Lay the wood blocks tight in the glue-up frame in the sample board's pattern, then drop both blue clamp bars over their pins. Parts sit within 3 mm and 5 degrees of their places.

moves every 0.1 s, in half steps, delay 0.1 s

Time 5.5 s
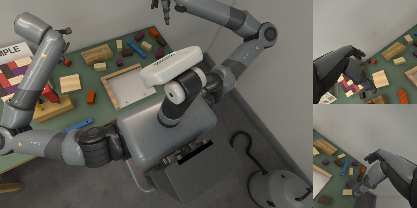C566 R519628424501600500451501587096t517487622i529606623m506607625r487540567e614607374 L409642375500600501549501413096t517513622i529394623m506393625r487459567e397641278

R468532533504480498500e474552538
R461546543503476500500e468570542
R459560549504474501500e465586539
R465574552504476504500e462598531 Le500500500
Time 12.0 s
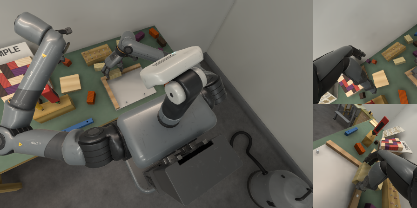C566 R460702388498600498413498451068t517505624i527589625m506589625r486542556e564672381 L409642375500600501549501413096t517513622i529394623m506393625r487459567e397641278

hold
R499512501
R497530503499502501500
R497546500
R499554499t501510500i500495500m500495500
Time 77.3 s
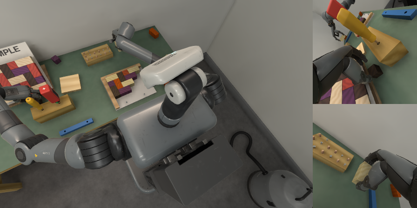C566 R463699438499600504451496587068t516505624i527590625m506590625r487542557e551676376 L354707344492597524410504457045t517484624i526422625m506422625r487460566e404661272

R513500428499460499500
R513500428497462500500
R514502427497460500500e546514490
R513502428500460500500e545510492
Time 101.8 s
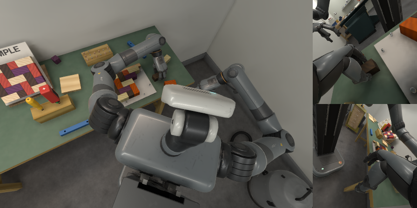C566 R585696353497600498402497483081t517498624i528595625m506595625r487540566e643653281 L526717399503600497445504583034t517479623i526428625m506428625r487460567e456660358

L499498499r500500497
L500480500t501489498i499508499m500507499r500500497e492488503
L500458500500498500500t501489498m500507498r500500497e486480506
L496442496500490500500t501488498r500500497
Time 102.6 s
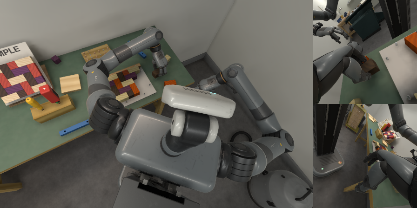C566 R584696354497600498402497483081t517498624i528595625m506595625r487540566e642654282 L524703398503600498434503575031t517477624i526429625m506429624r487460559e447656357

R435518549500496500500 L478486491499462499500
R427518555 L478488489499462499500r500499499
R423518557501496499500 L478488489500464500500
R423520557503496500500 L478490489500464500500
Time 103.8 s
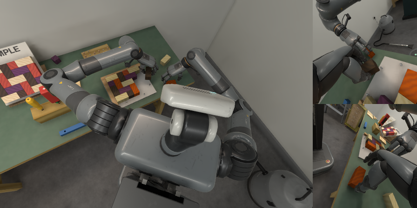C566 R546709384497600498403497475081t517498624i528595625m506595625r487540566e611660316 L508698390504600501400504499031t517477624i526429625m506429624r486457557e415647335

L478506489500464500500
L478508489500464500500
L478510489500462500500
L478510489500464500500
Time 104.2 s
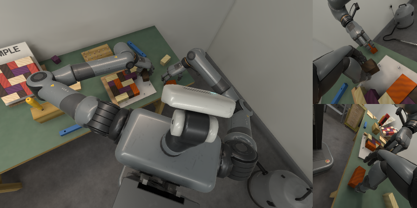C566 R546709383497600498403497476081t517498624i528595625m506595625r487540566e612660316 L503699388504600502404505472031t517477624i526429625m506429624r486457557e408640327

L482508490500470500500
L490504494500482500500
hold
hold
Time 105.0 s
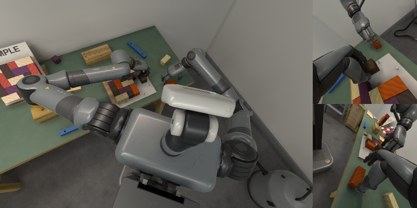C566 R546709383497600499403497476081t517498624i528595625m506595625r487540566e612660316 L500701386504600503413505451031t517477624i526429625m506429624r486457557e405637321

L501544501
L501552501t502490498i500505499m500504499
L500544500t501497500i500502500m500501500
R500502500 L499530501t500501500i500499500m500499500
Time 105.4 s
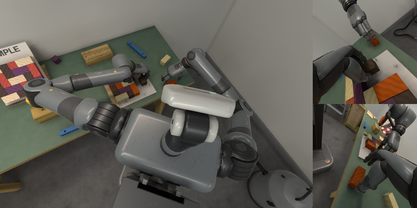C566 R546709383497600499403497476081t517498624i528595625m506595625r487540566e612660316 L500710386504600503413505451031t517477624i526429625m506429624r486457557e407645321

R501520501500498500500 L500514500t499501500i500499500m500499500
R503538500t500502500i500497500m500497500 L500504500t500501500i500498500m500498500
R501544499t500507500i499492500m500492500 Lt500502500i500497500m500497500
R500540500t500506500i500498500m500497500 L500500500499500501500t500503500i500497500m500497500
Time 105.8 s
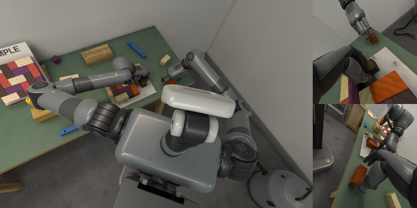C566 R546713384497600498403497475080t517499624i528595625m506595625r487540566e610661316 L500714386504600503413505451035t517479624i526427625m506427625r486457557e407648321

R500522500t500504500i500498500m500498500 L501496501494500510500t500503500r500501502
R500506500501500499500t500507501i500497501m500497500r500500498 L504490501487500521500r500501505
Rt500512501i500494501m500494500r500500497 L506488500485500526500r500501505
R503498500t500511500 L504488501485500529500r500501506
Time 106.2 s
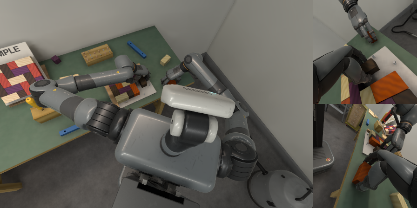C566 R546718383497600499403497475070t517504624i528591625m506591625r487540566e609663316 L500713386496600498413495451040t517482624i526425625m506424625r487458559e409648325

R501480499t500511500i500493500m500494500r500500497 L497488497485500529500r500501505
R499460499t501511500r500500497e513484503 L487490494485500526500r500501504
R494442500500504506500m500494499e517482502 L477492487490500518500
R492436500502510510500r500500497e521488495 L471496482495500509500
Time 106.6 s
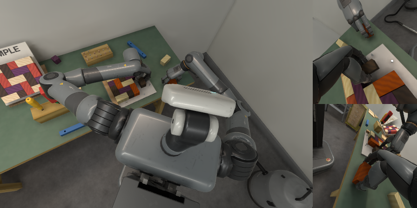C566 R546714384497600499403497475068t516505624i527589625m506590625r487540562e611662316 L498711386475596486417471453041t517482624i526424625m506424625r487460565e414649334

R483450498504518517500 L474498485
R476472497506524524500 L481500491
R470482500507530522500r500501498 L497498500
R469484502507532517500 L509494505
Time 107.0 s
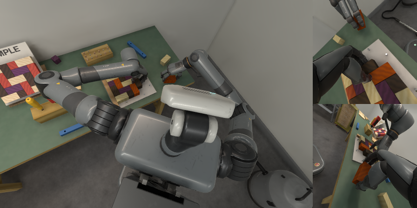C566 R542704384485599503402486487068t517505624i527589625m506589624r487540559e615663312 L493710383471594484418467454041t517482624i526424625m506424625r487460566e412645332

R466484499506534514500 L510478506
R462484498506536511500r500501499 L500462506t500502500i500498500m500499500
R459486498505536510500 L462464512497496500500
R456492498505536507500 L423478523495492503500
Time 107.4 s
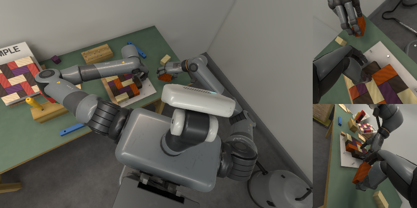C566 R534700384477597513404476512068t517505624i527589625m506589624r487541557e618668305 L494706384471594484418467454041t517482624i526424625m506424625r487460566e412643333

R452496500503536503500r500501499 L403490528495490503500m500499500
R451498502500536500500 L397496529499490501500
R451500502496536496500 L394500529500492503500
R453500501494536495500 L394500529500492503500
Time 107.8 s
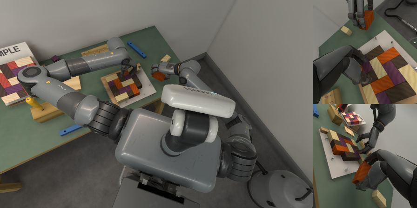C566 R524699385479596520412473538068t517505624i527589625m506589624r486542556e615674302 L474702389471594480422465449044t517484624i526422625m506423625r487460566e407630326

R455500503493534493500 L394500529503492503500
R455500503490534494500 L395500527506492502500
R455498503487534494500 L395500527506494502500
R458500502487532494500e451496528 L395498527507494501500
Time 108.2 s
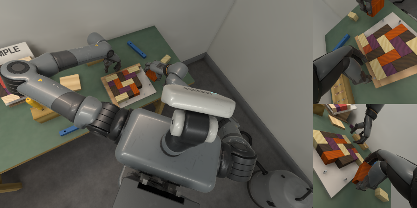C566 R514699385489598518424480562068t517505624i527589625m506589624r486543556e603679305 L451702396471594480425465444044t517484624i526422625m506422625r487460566e406616321

R459504504486532495500e465476539 L395498527509494502500
R462510504486532495500e470468543 L397498526510494504500
R466514505484530497500e462478533 L397496523512494505500
R470512503486526498500 L394494523512496505500
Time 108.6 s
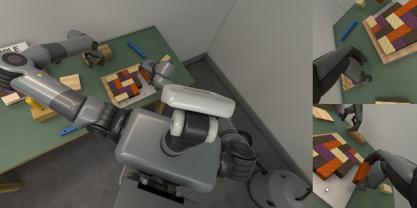C566 R505700386497600509441491580068t517505624i527589625m506589624r486543556e594675313 L428702402470594485428468438044t517484624i526422625m506422625r487460566e408606320

R482506500493514499500 L394494523513496503500
L397498523514496505500
R500500500500500500500 L397502526514496505500
L400504529514494505500
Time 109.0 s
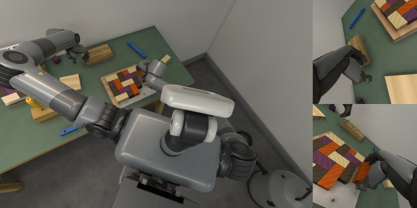C566 R501702386499600502451497587068t517505624i527589625m506589624r486543556e588674316 L404701408468595494431472433044t517484624i526422625m506422625r487460566e409605320

L397506529516494506500
R500498500 L397504529517496507500
L397506526517494507500e492558506
L404508524516494506500e498562514
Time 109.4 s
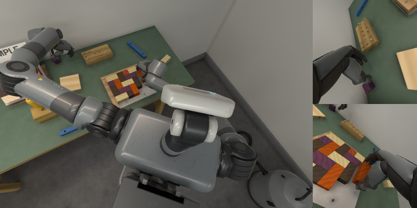C566 R501702386499600502451497587068t517505624i527589625m506589624r486543556e588674316 L381702415465593504435478427044t517484624i526422625m506422625r487460566e405617320

L426512520513496506500
L451516513509498505500
L475510507504498504500
L493502502
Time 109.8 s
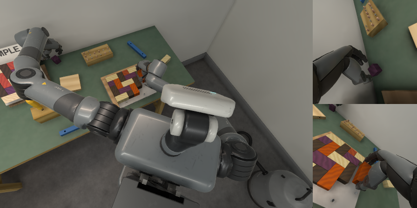C566 R501702386499600502451497587068t517505624i527589625m506589624r486543556e588674315 L364705419461592511438483423044t517484624i526422625m506422625r487460566e405630323

hold
hold
R500514500 L500512500
R500530500500502500500 L499528501
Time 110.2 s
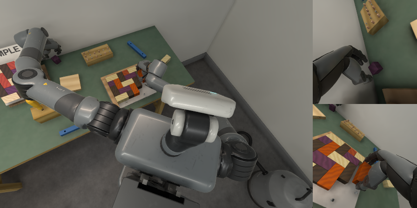C566 R501702386499600502451497587068t517505624i527589625m506589624r486543556e588674315 L363705420460591511439483423044t517484624i526422625m506422625r487460566e405630323

R500546500 L497540500
R499552499t501508500i500496500m500496500 L499544501t500497500i500503500m500503500
R499544499t500503500i500499500m500499500 L499540501501502501500t500491500i499509500m500509500
R499530499t500499500i500501500m500501500 L500530500t500498500i500503500m500502500
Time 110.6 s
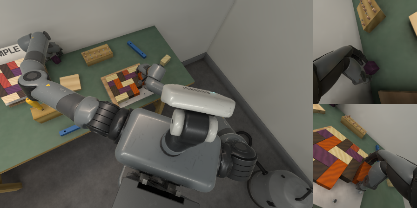C566 R501711386499600502452497588068t517505624i527589625m506589624r486543556e587676313 L362713420460591511439483423044t517483624i526423625m506423625r487460566e407637325

R499514499t500499500i500501500m500501500 L500514500500500500500t500494499i500503499m500502499
Rt500499500i500502500m500502500 Lt501490498i500504499m500503499r500500497
R501500499t500499500 Lt501486497i500506498m500506498
R503498500501500501500 L501496499t501488498i499507499r500500497
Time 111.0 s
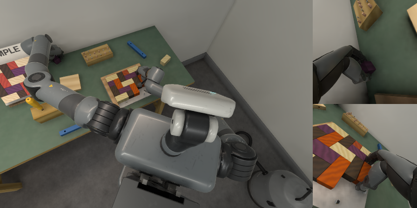C566 R501715386499600502452497588072t517503624i528591625m506591625r486543556e587678312 L362717420460591512439483423033t517478623i526427625m506428624r487460566e408640326

R504492501510500506500 L501480499i499508499m500505499r500500497
R506484502521500513500m500502500r500499504 L501458499r500500497
R500482508523500513500 L514434494499506499500r500500497
R491484519522500511500r500499504 L531422490497512497500r500500497
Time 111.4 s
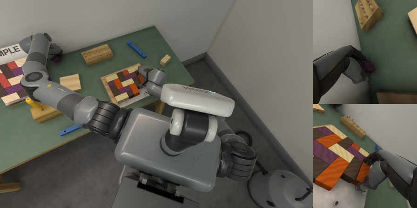C566 R501713387494599510452488587073t517502624i528592625m506592624r487542557e590680309 L362713420460591512439483423032t516477623i526428625m506428624r487460561e407637325

R483490525513498506500 L553434483496522496500e490424475
R478498528 L574456477495530493500e498420482
R479500524501500501500 L588472474493534493500t502488498r500499498e505426486
R490500515 L592484472493536493500
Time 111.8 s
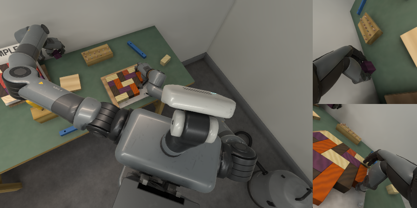C566 R498711392489597520452477585074t517502624i528592625m506594624r487541561e588680310 L373699416464592515427483434032t516477623i526428625m506429624r487460559e404620320

R499496501 L595492469494536495500
R504494493 L597496469496536496500r500498499
R506478490 L599498470496536496500
R512464489500502500500i500498500m500497500r500499506 L596500470497536497500e522456506
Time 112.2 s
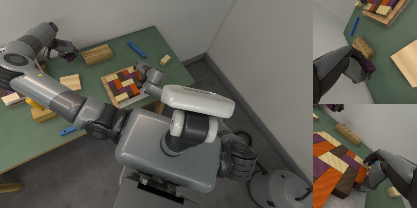C566 R496711393488597521453476585075t516501624i528592625m506594624r487541561e586680310 L395697410471594520411482457032t517477624i526428625m506429624r487458557e409605320

R540464482499512499500t500506500i499493500m500491500 L596498470499538499500e511470494
R572472470496522499500t500510500i499489500m500488500 L595498469499538499500e504480490
R593484465496528499500t500510500i499489500m500488500 L596498467499536499500e499488489
R600492463496532499500t500509500i499489500m500488500e554518457 L597498469499536499500
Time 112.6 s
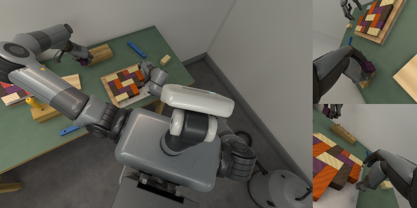C566 R505703389490597520460477589062t517507624i527585625m506586625r487540566e593681307 L416697404478594525403482484032t517477624i526428625m506429624r486457556e412597320

R603496463494532498500t500509500i499490500m500489500 L596498470500538500500
R603496463494532498500t500509500i499494500m500495500 L593500470500538500500
R600498463494532498500t500499500i500498500m500499500 L595500472501536499500
R600496463494532498500t500504499i500496499m500496499r500500499 L593500470501536499500
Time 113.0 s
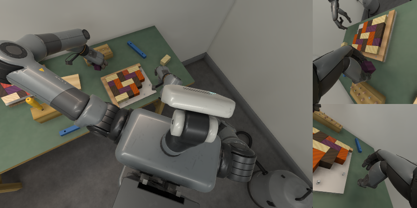C566 R528702381496598519483481597039t517518624i526573625m506573625r487540567e604685296 L437697397486594531403481512032t517477624i526428625m506429624r486457556e413595319

R603496463494532498500i500499500m500498500r500500501e541504448 L593498470503538500500
R604498464496532499500t500505499i500497499r500500499e542500447 L593498470504538498500
R603496466496532499500t500501500i500501500r500500501e537502447 L595500469503536497500
R601496464494532500500t500501500e531500447 L596502470503536497500
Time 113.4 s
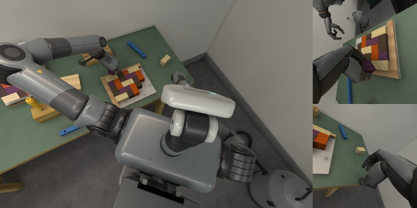C566 R550701372500599516506484598033t517521623i526571625m506571624r487540567e613687284 L459697391495593535410481539032t517477624i526428625m506429624r486457556e411598320

R601496467494534500500e530496449 L595500472504538496500e466602508
R603496471494534500500 L593498473504538496500e475620516
R606496474494534500500 L593500473504536496500
R608498475494534500500 L596502473504538496500
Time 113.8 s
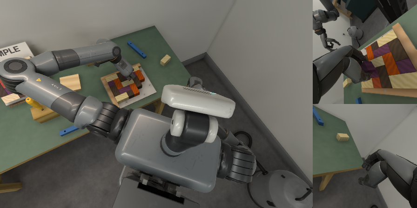C566 R572700365503599512531488594033t517522623i526571624m506571625r487540567e620686272 L480697384508593537424482563032t517477624i526428625m506429624r486457556e406618322

R606498474494532500500 L593506473504538496500
R606496474494532500500 L588512474504536496500
R603496471496532502500e519488458 L568516478504528496500
R602496470496530502500e520486456 L546516485503520497500
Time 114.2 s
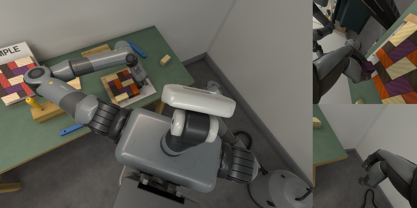C566 R596699359504600507553492584033t517522623i526571624m506571625r487540567e624684261 L501699378521591535444481581032t517477624i526428625m506429624r486457556e410639331

R603496466497530500500e514486457 L524510492
R603496463497530500500e509488457
R598494459496530502500e506488457 L499500499499500499500
R598494456496528502500e504488456
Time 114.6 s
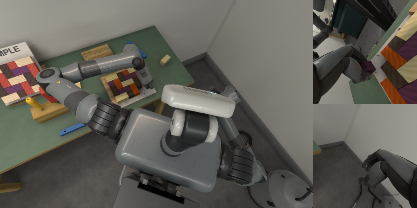C566 R619698351504600504571494570033t517522623i526572624m506571625r487540567e627681251 L508701376525591534452481585032t517477624i526428625m506429624r486457556e414644334

R596496455499522501500e504486453 L500500500500500500500
R598496453499516501500e503484449
R598496453e501480448
R595496453e498480448
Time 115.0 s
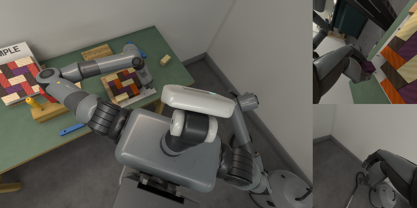C566 R640697341502600502582497557033t517522623i526572624m506571625r487540567e628678240 L507701376525591534452481586032t517477624i526428625m506429624r486457556e413644334

R595494456e499482456
R593494459e499482465
R573496469
R550498480500502497500
